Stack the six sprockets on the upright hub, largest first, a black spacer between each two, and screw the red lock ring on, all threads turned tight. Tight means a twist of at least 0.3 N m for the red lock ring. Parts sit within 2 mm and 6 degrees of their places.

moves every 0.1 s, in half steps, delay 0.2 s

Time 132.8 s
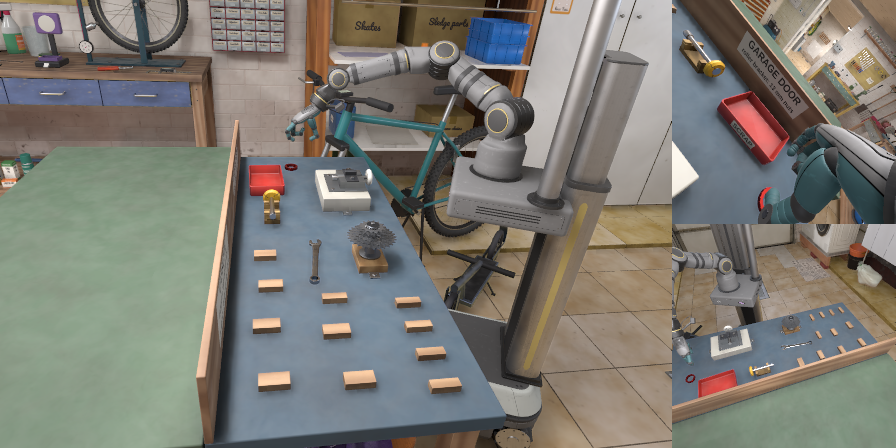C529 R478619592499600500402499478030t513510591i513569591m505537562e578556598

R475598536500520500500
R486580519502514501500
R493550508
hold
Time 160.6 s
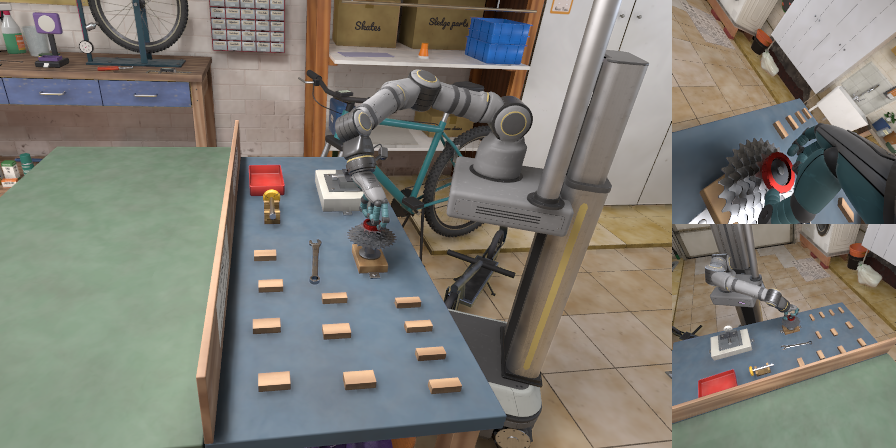C529 R527619468500600500539500408030t513510591i513568591m505537562e559565554

hold
hold
hold
Rt501504500i501496501
Rt501510500i501490501
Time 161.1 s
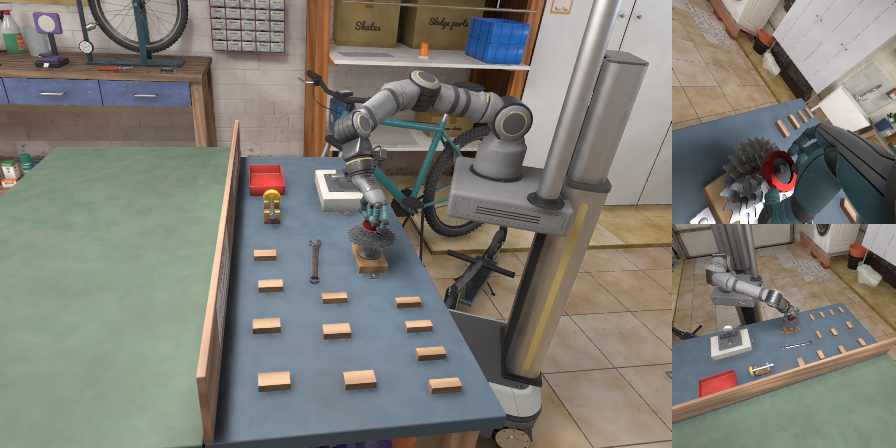C529 R526620468500600500539500408030t513510591i513568591m505537562e559565553

Rt500505499i500495499
R501498502t501512497i502488495m500500498
Rt502520493i504481490m500500497
Rt502524492i504477489
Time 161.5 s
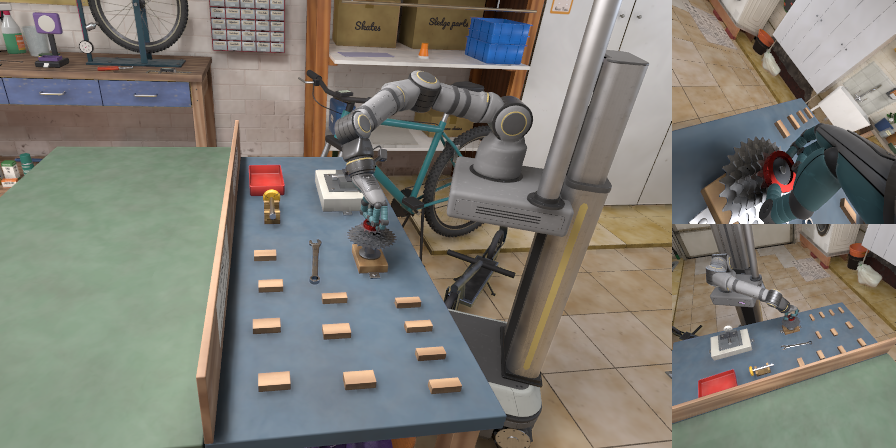C529 R526620467500600500539500408023t513515590i513564591m505537562e559565553

Rm500500497
Rt503525490i505475488
Rm500500497
Rt503526489
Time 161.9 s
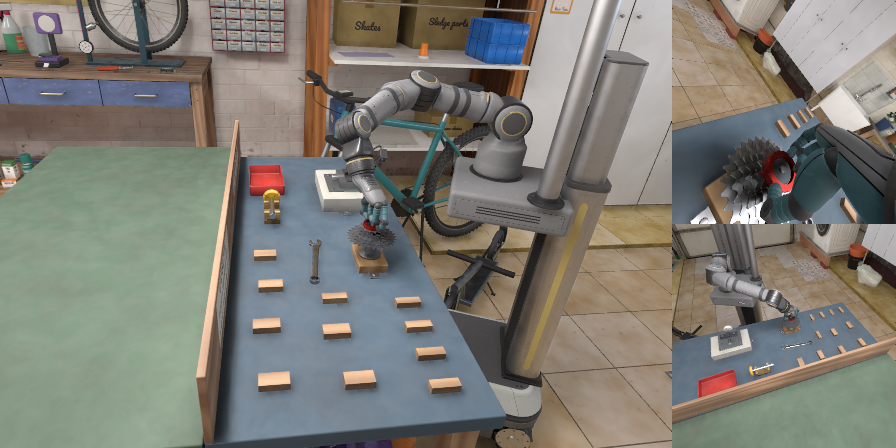C529 R526620468500600501539501408022t513516591i513564591m505537558e559565553

hold
Rm500500498
hold
hold
Rm500501498
R502500501
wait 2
